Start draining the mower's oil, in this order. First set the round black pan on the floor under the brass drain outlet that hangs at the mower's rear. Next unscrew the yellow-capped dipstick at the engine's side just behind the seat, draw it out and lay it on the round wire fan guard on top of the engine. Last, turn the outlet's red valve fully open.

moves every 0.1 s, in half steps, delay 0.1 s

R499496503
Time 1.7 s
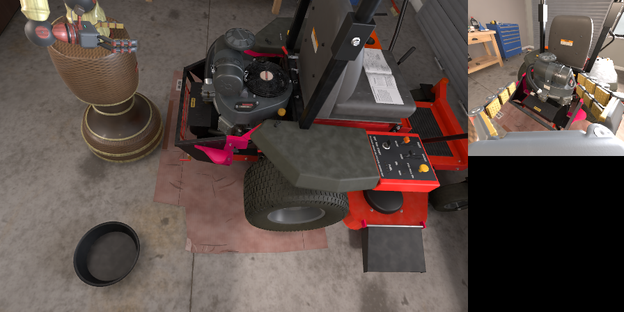C560 R418668476582530549553492416132e352573514

R499502503
R498516501e501520497
R496534501e499538498
R497546503e501548496
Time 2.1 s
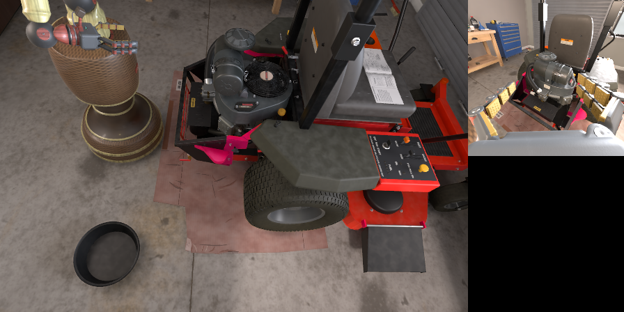C560 R418672476582530549553492416132e352577514

R499548503e501546491
R499544503e500544494
R498538501e500542500
R496526501e499538509
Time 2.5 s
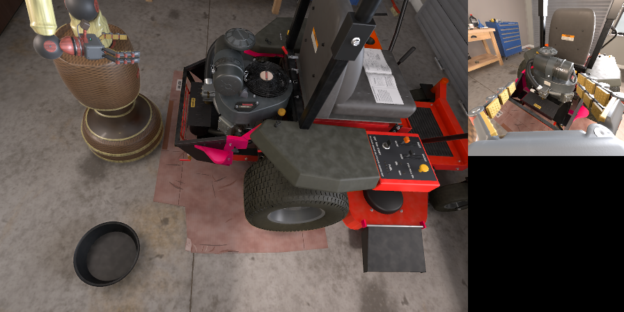C560 R418682476582530549553492416132e353586513

Re499522509
R499498503
hold
hold
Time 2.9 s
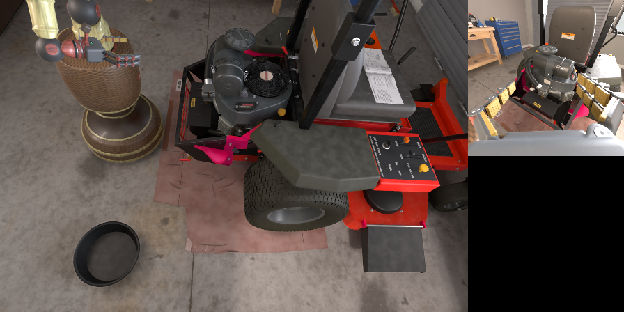C560 R418684476582530549553492416132e352589515

hold
R495504497494500502460
R490510491484502503460
R487520481475504506460
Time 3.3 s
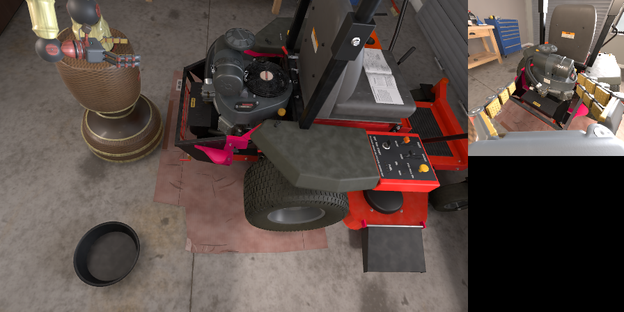C560 R417685474582533547553489416132e352589515

R484528476468506511500
R482534470462506513500
R479534469460504513460
R479534469463502515460
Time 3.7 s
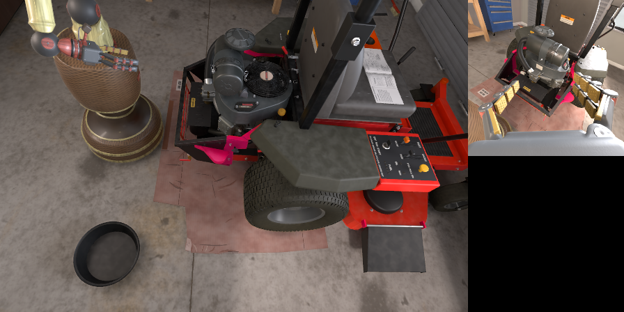C560 R414692468580549534551471419111e351588521

R477536470463502517460
R477536470462502519464
R475536470462502519500
R475538470464500518500
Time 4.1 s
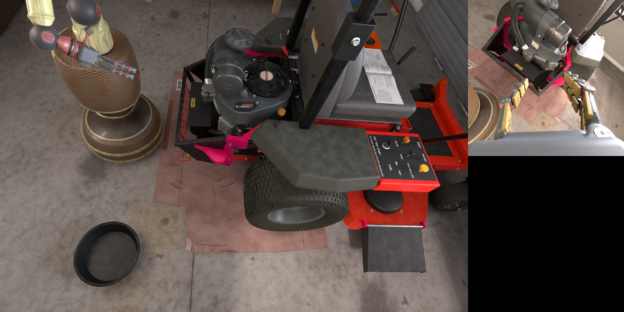C560 R410701461574565517555457429074e351587527

R475540468465498520500
R474540467465496522500
R473540469466496524500
R473542469468496523500
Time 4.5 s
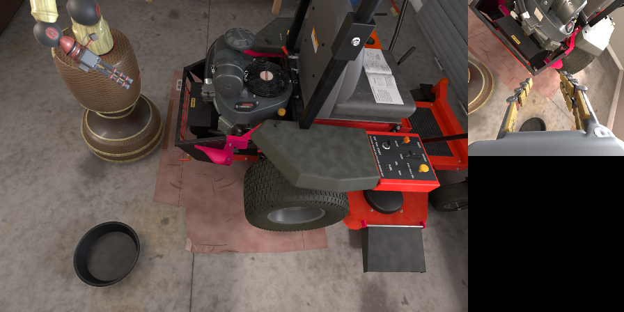C560 R404710454563578501564449442066e351587530

R471544470468494525500
R468546468469492527500
R468548468471492527500
R468550467471492527500
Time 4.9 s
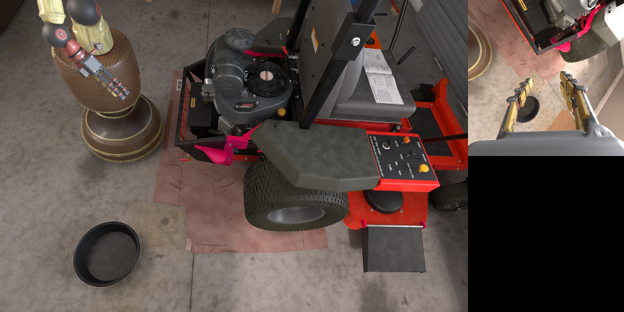C560 R398720446549586486576450458066e352588530

R466552467473490528500
R465556465474488530500
R465560465477488531500
R463564466479486530500
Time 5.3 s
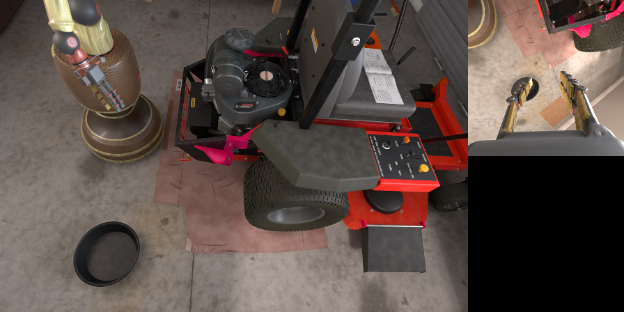C560 R392732438532591473588461473066e354591523

R461566465479484532500
R460572463481482532500
R460580463482480529500
R459590461486478528500
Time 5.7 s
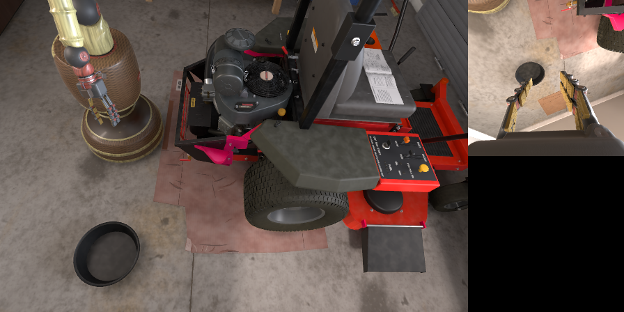C560 R384748430517592464597479490066e357598511

R461596458487476525500
R463600458488472521500
R466600461489470518500
R467600465491470518500
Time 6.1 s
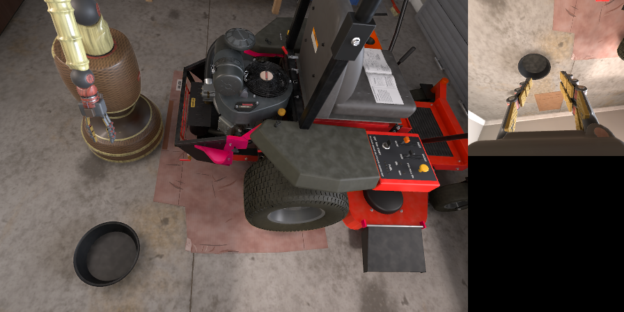C560 R377769420510591459599494511066e358617502

R468602462491470518500
R470602461492468520500
R471596465494468519500
R477574474494474515500
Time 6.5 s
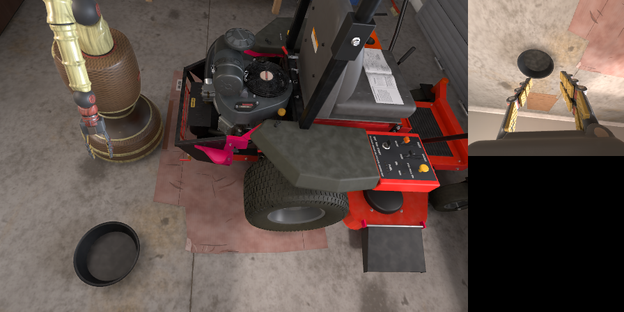C560 R371790411507590456594509533066e357640496

R484550484495482510500
R488534489494486508500e500532475
R490534489496488508500e502524461
R489538487498486507500e501526453
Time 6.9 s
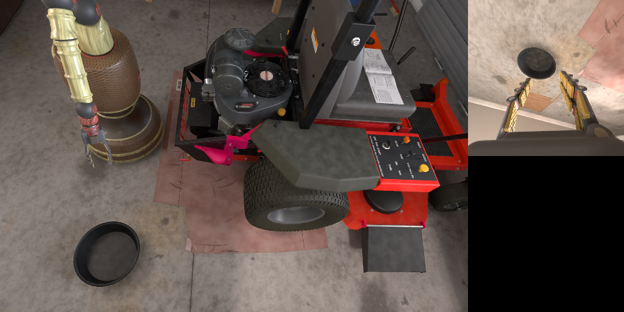C560 R368800408506589454588516544066e356649492

R485554482497480511500
R485566475494472515500
R483576474495468516500
R485576473496466518500
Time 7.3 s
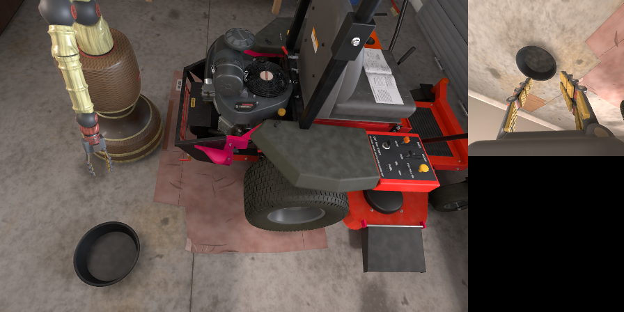C560 R366814403506588454577526559066e356660482

R487578473494466521500
R489578472494466521500
R489580472494466519500
R490584470494466519500
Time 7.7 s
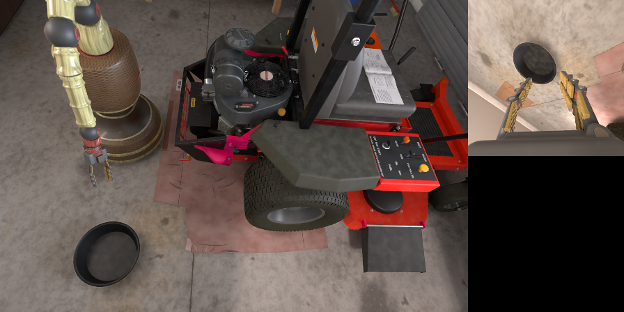C560 R364831396505587452556538574066e355676474

R492592469494466521500
R492596465494466521500e502586423
R492602465494466519500
R494606464494468519500
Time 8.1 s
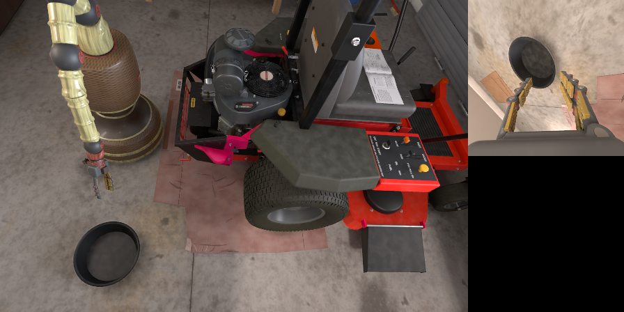C560 R362852389505586450530547583066e355695462

R497604465494470519500
R499598465493472517500
R497598467494476515500
R497594467494478515500
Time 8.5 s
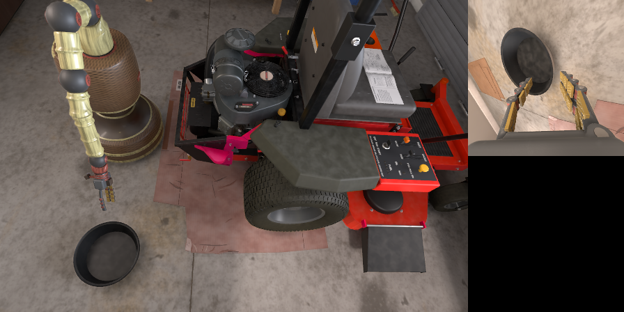C560 R362875381504585447506552585066e355720459

R499578473496482512500
R501554483496488508500
R501528489497492505500
hold
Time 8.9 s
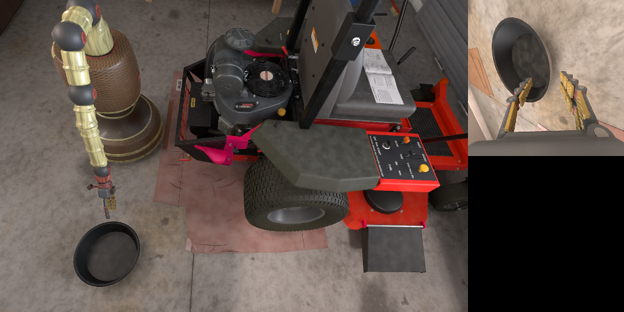C560 R362888377504584446494554584066e355736460

hold
R500496500
hold
R499504498499500498480
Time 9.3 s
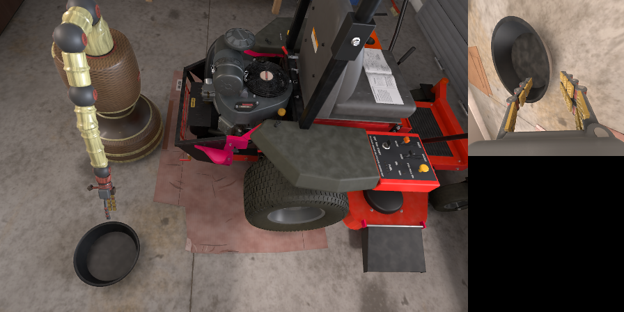C560 R362888376504584446493555584066e355736460

R500514494
R500532487502500499500
R501548478
R500558475503500501500
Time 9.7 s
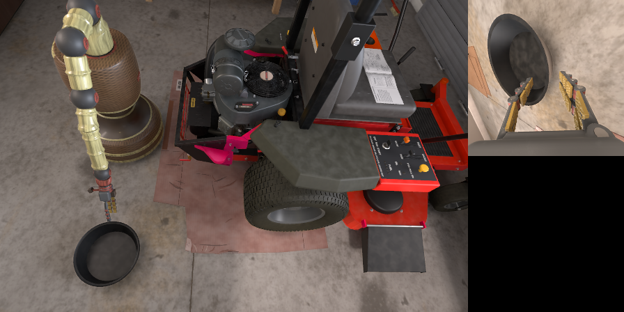C560 R362895373505584446494554584055e355745461

R500554475
R500542475
R501534478
R501526483
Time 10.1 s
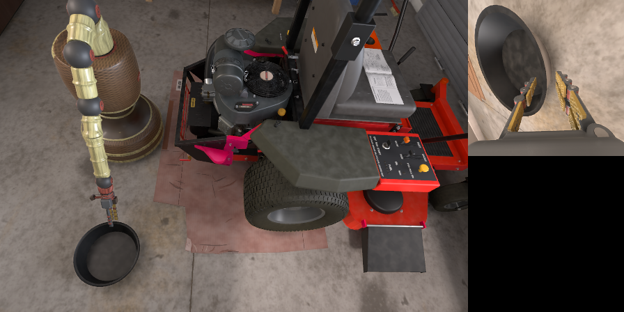C560 R362906368504585447493553585046e355762464

R501514489
R501504496
R499498498
hold
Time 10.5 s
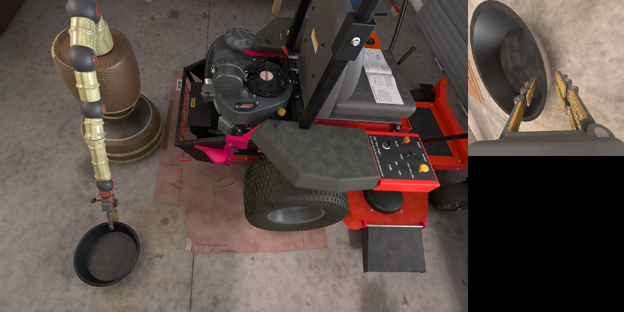C560 R363909366504585447493553585046e355766466

hold
R501496502500500500460
R501496502500500500460
R501496502500500500460e502478468
Re501480464
R500494500499500498460
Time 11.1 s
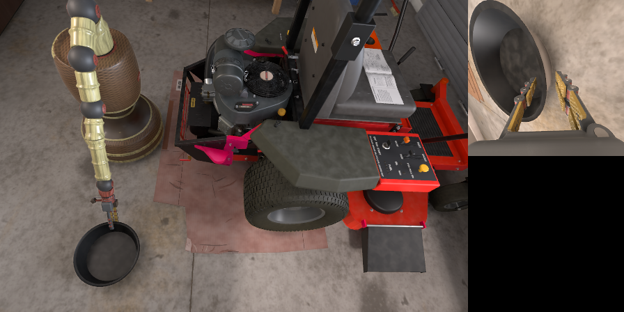C560 R363909366504585447493553585040e355767466

R500494500500500500464
R500494500500500500500
hold
hold
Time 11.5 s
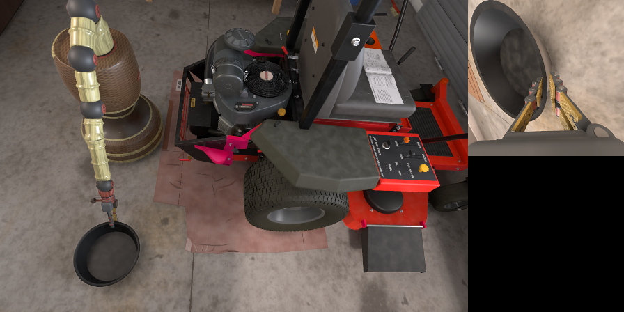C560 R363908366504585447494553584009e355766465

hold
hold
hold
R503498508500500500500
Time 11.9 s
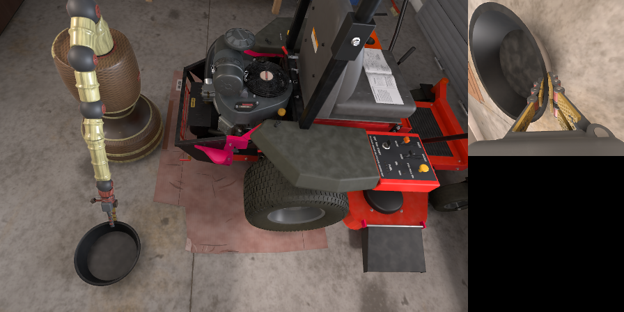C560 R362908366504585448494553585008e355765465

R503498516502500499500
R503498533506498500500
R505498551511498501500
R506498563515498501500
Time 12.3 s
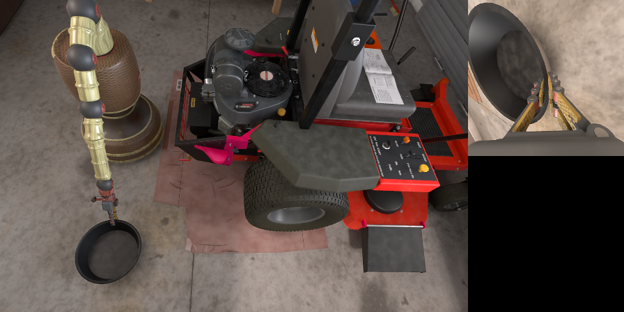C560 R363908371504587450494550587007e355760462

R507498565515498501500
R505498553513498502500
R499500536511498503500
R500500525509498501523
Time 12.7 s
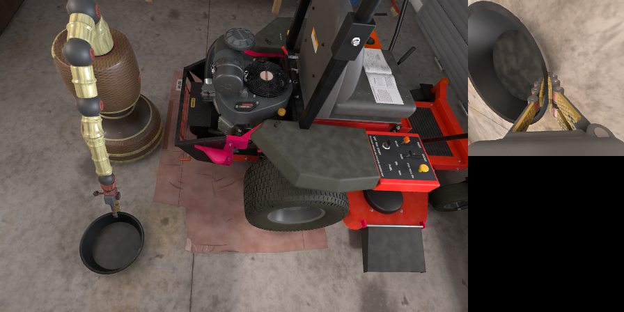C560 R364908382504591458492542590007e356753461

hold
hold
hold
hold
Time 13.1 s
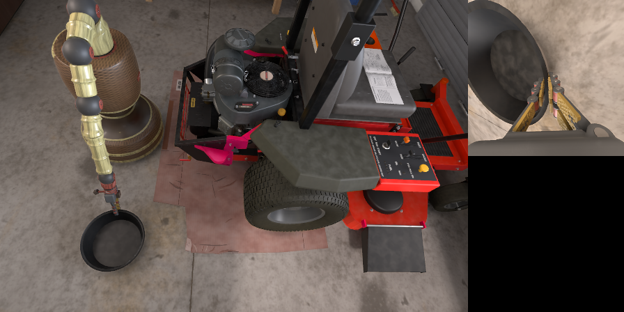C560 R364909384504592460492540591012e356753460

hold
hold
hold
R501498497
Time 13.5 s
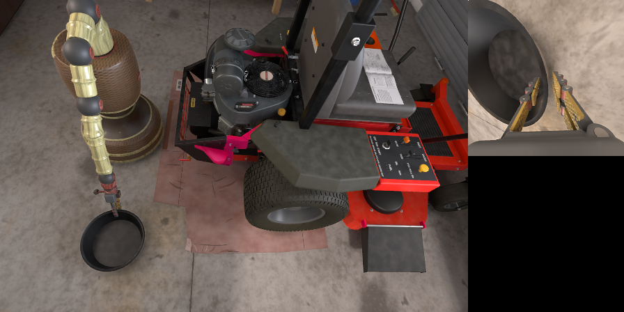C560 R364909384504592461491539591030e356753460

R501504496502500499500
R501512496
R501520496502500499500
R503520495502500499500
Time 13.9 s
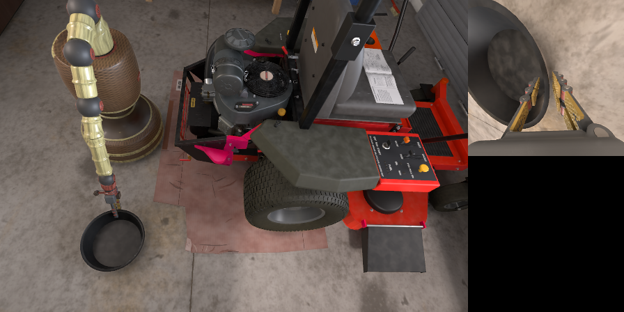C560 R364911383503592462492538592030e356757460

R502514493
R501506496
hold
hold
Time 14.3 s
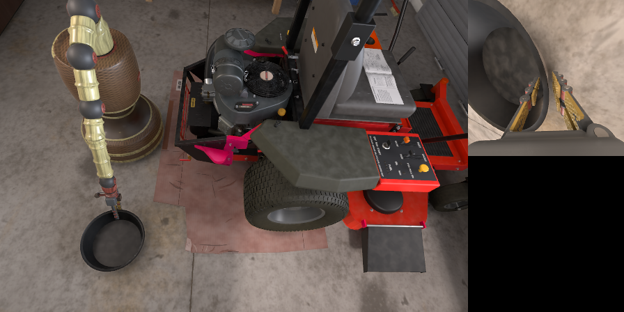C560 R364915382504593463492538592030e356761462

hold
R498496501500500500470
hold
hold
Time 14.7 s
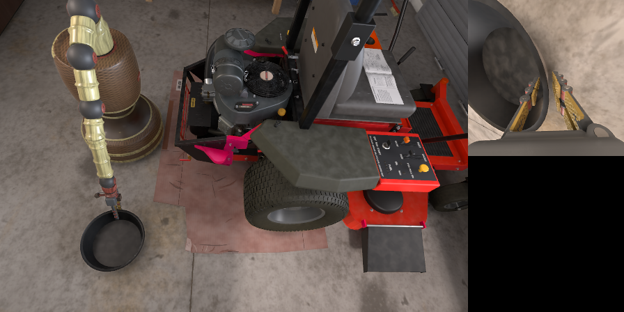C560 R364914382504593463492538592030e356761462

R501496502
hold
hold
hold
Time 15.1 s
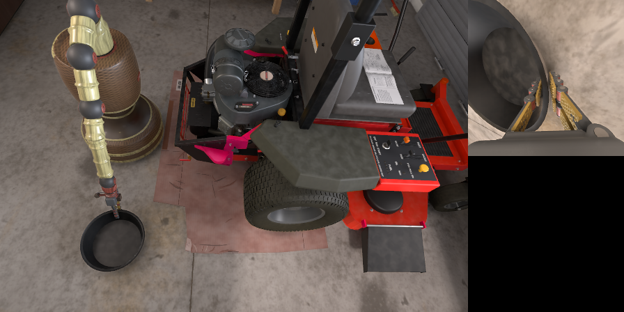C560 R364914382504593462492538592009e356761462

hold
hold
hold
hold
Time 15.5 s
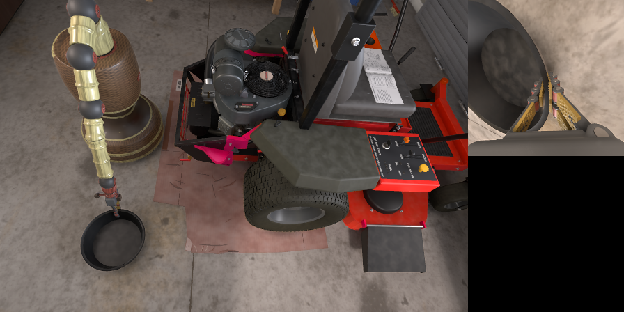C560 R364914382503593463492537593006e356761461

hold
R500486500496500499500
R500472500494500500500
R500452494491500499500e502446470
R501444496491500499500
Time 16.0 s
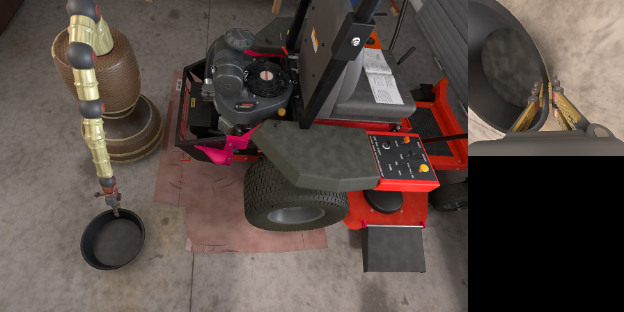C560 R364911382504592462492538592006e357754458

R499450498491500499500e502444470
R501466502
R500480500496500499500
hold
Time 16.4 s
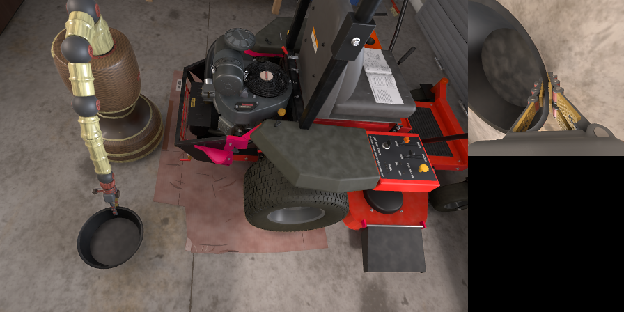C560 R364903382504591459492541591006e357745453

hold
R500496500496500499500
R503494501494500500500
R518494509494496500500
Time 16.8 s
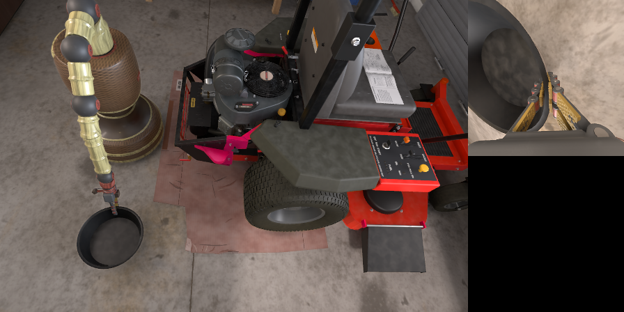C560 R364903382504591458492542590006e357745454

R535492518496492499500
R563490536497488499500
R584490550497484499500
R594492561500482500500
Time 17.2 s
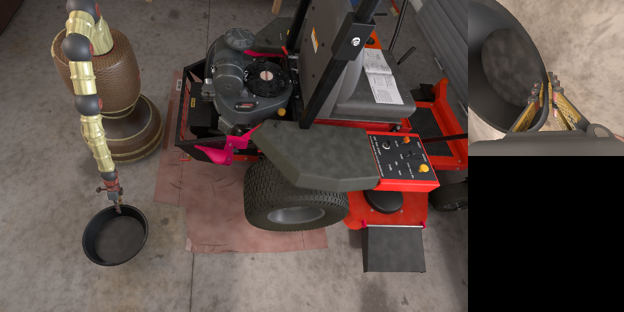C560 R374902388507590458486543589006e364742454

R595490563500480500500
R592490568499480498500
R588492574499480498500
R585492577499480498500
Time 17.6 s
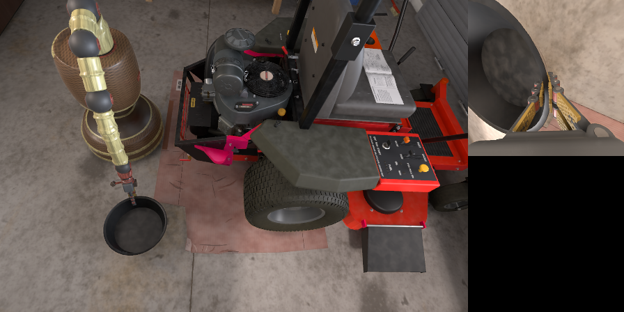C560 R393901402512591460473542587006e377738458

R581492578497478499500
R577494586499478498500
R574494587499478498500
R568494591499478498500
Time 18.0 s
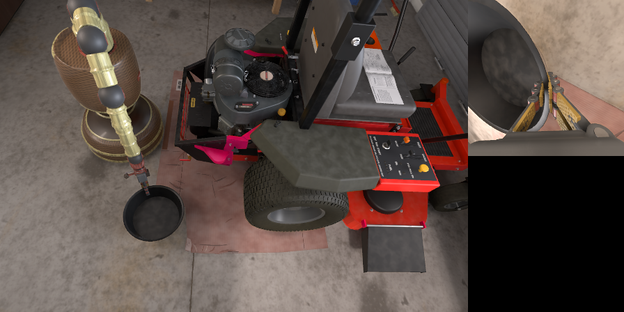C560 R410901419517591463460541582006e390735464

R565496594499478498500
R560496598500478500500
R556496599500478500500
R551498601499476498500
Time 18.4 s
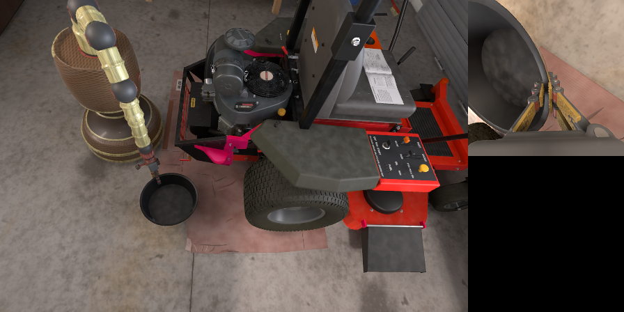C560 R423901440522592467447539575006e402733473

R544500606499476498500
R536502608499476498500
R534504609501476497500
R527512611502476499500
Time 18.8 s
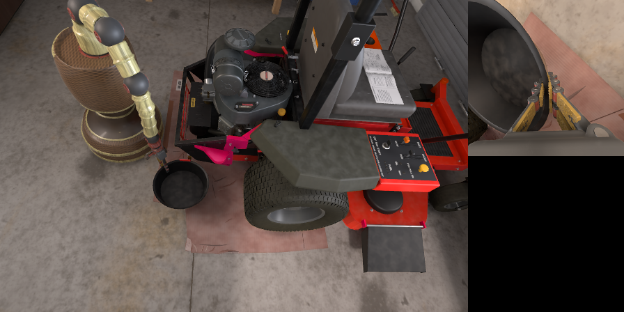C560 R432902462526592471434539565006e413734484

R522520609502476499500
R513534601500476500500
R507544584501480497500
R503538552502488499500
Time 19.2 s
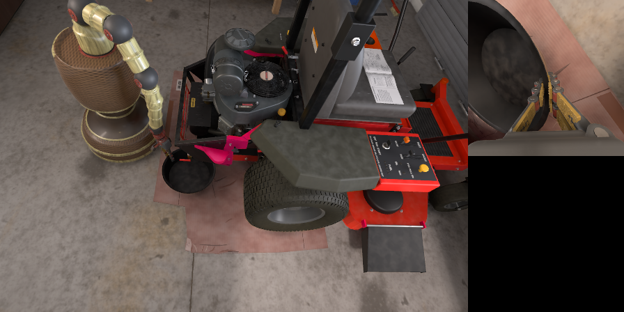C560 R435908484529593478423536553006e419741498

R500524519
R502510499499500498500
R497506499500500500500
hold
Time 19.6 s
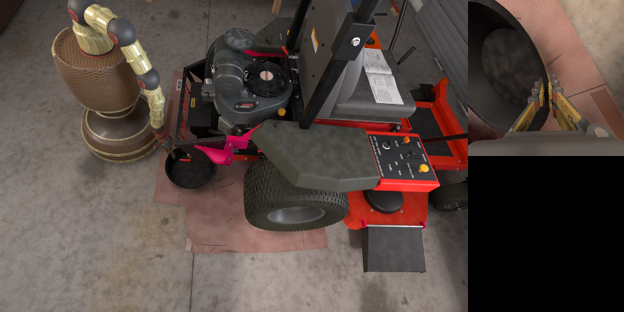C560 R436913488530593481422536551006e417744499

hold
hold
R500496500497500499500
hold
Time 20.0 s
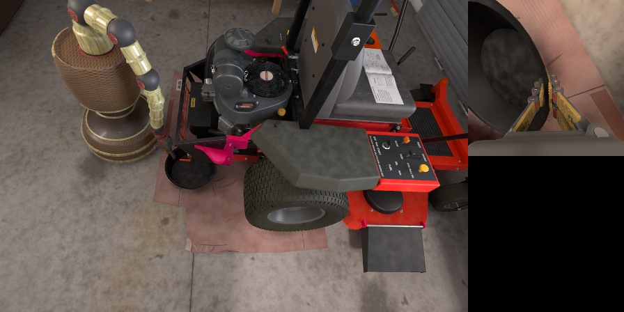C560 R436913488530593480421536551006e418745499

hold
hold
R500496500500500500534
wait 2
R500498500
hold
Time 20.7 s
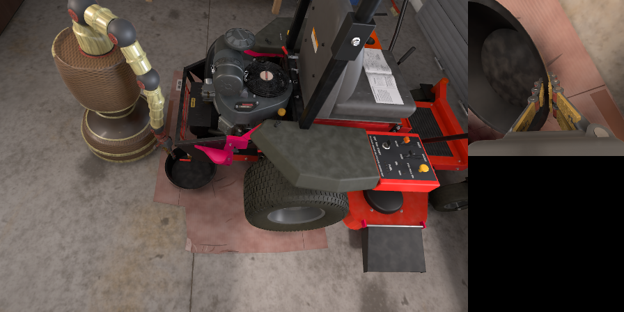C560 R436913488530593480421536551006e418745499

hold
hold
hold
hold
